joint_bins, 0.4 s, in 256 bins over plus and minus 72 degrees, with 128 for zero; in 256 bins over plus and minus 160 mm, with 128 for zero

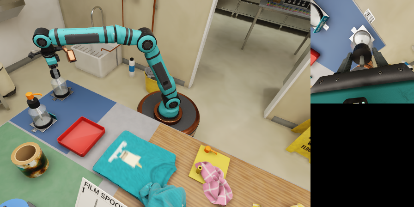R joints 59 20 71 0 89 161, 478 -683 172, 0 0 -100, -63 -77 0, 59. Base. Camera 1221 96 917, -69 -13 -71, -28 96 9

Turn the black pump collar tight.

128 128 128 128 128 109 136 128 128 128
